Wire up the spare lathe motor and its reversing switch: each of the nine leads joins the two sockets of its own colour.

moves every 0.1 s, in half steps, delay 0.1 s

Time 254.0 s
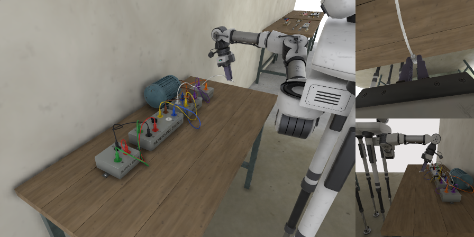C532 R570618539528595483553500585012e621566488

R463398523514510522500e484492500
R462400521514510522500e478488501
R456400515516512521500e475486500
R452400508516512521500e473482497
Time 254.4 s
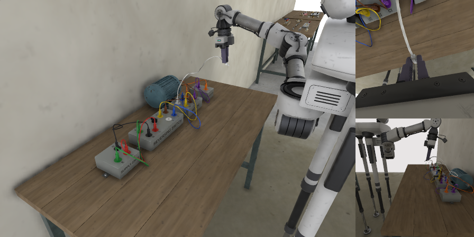C532 R562597544511599492559500581012e618564488

R448406493518510520500e477486499
R443414477518510520500e486488496
R438432454518512520500e504492495
R436452435518512520500e519502496
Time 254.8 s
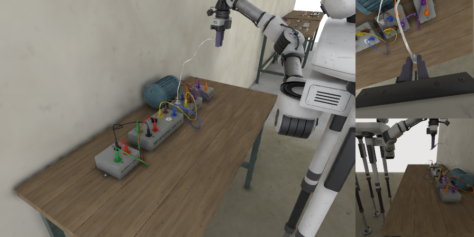C532 R551577542496600504565500576012e614561487

R441476419518510520500e533510498
R446498411517510518500
R449518409517512518500
R450532411517510518500
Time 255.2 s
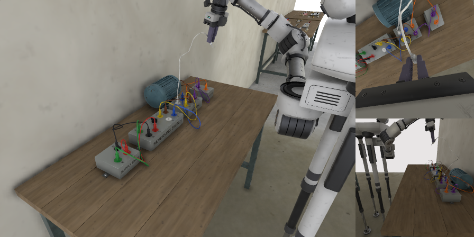C532 R539571527484597518571499570012e619562486

R456554421517510518500e533534507
R463572434519510517500e527546512
R471588452519510517500
R478596469519510517500
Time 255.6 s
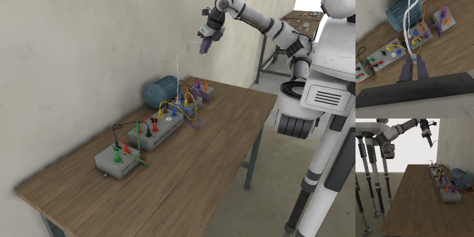C532 R529581510474591532577499564012e627567487

R484602484519510517500
R482604489519510514500
R470600487519512514500
R453590481521512513500
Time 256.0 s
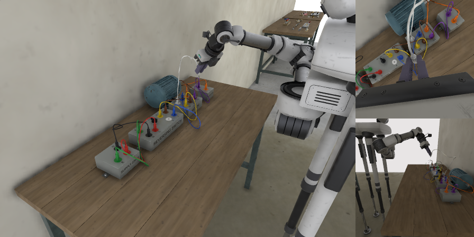C532 R525602505466582547581500559012e633576488

R432566469521510513500
R417544462521510513500e403498531
R408528458518508513500
R408528458515508510500
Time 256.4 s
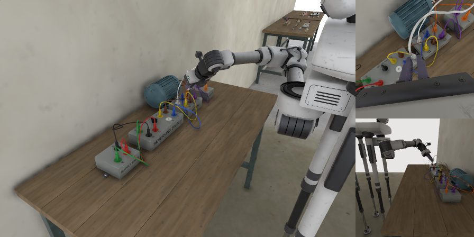C532 R513616499463570561585500552012e620578493

R419546462510504506500
R434570468504502503500
R454586480e434532509
R473588488e455524505
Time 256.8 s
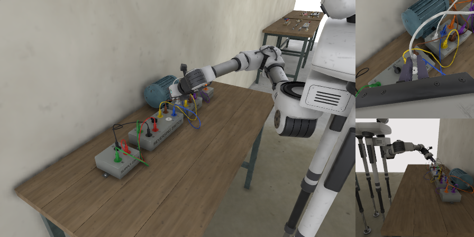C532 R496626491462563567587500549012e597580496

R487578493e475522505
R496562497
R500536500
hold
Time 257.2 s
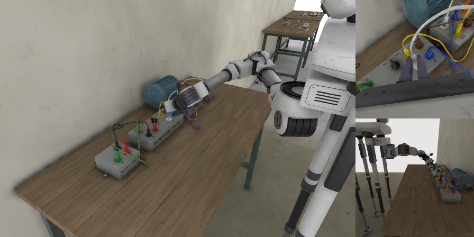C532 R492642490462564567587500549012e590585497

hold
hold
hold
hold
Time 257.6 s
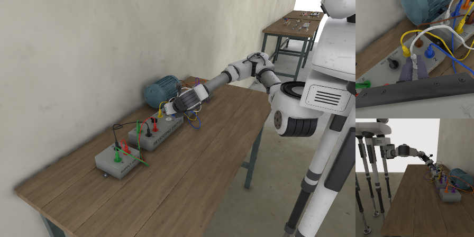C532 R492644490462564567587500549012e590586497

hold
hold
hold
hold
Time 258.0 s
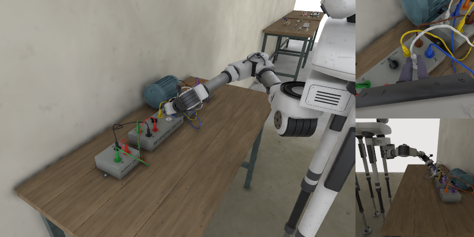C532 R492644490462564567587500549012e590586497

hold
hold
hold
hold
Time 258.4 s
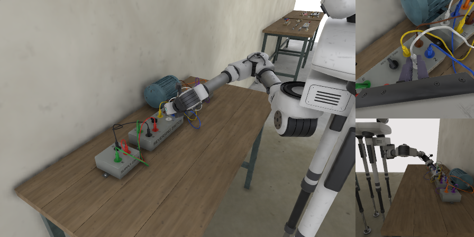C532 R492644490462564567587500549012e590586497

hold
R500504500
R500508500502500499500
R500512500
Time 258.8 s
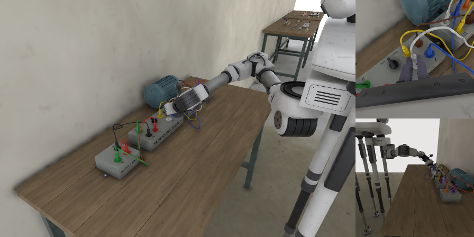C532 R492644490462564567587500549012e590586497

R500514500
R500512500
R500512500
R500514500
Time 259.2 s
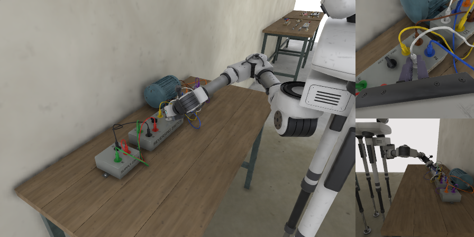C532 R492647490462563568587500549012e589588497

R498520501
R498524501500500500500
R498526501
R498532501
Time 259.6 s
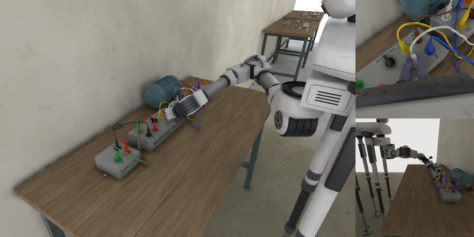C532 R492649490462562568587500549012e588589498

R498532501
R498534501
R498532501
R500524500
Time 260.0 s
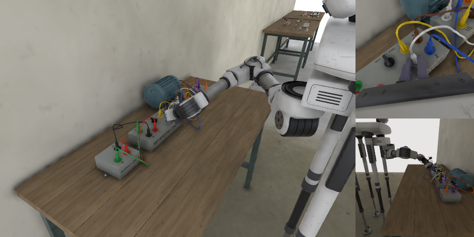C532 R492650490461560570587500549012e587591498

R500514500
R500504500
R500498500
hold
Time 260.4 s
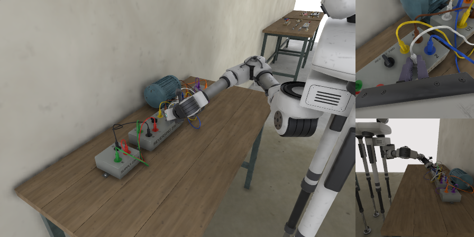C532 R492650490462562568587500549012e588590498

hold
hold
R500498500500500500512
hold
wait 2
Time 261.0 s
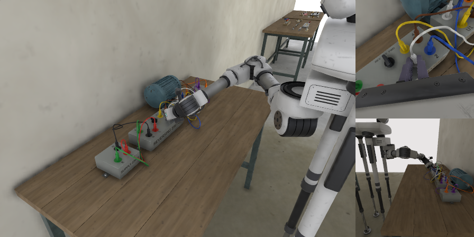C532 R492650490462563568587500549012e588590498

hold
hold
R501498497
R507488487
R515476473e501482497
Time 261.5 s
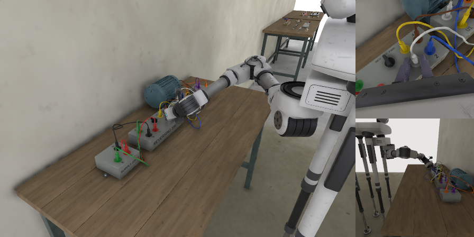C532 R492649489462563568587500549024e588590498

R523458460e505470497
R532444450e506464494
R540434444e510460494
R547430441500500500500
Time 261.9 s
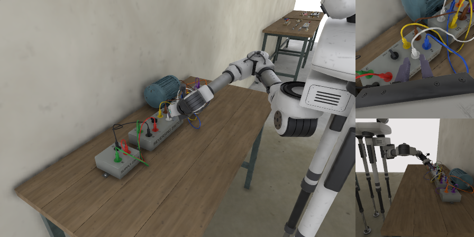C532 R498640481462563568587500549024e589585497

R557436443
R562446447500500500516
R548466464
R523486485
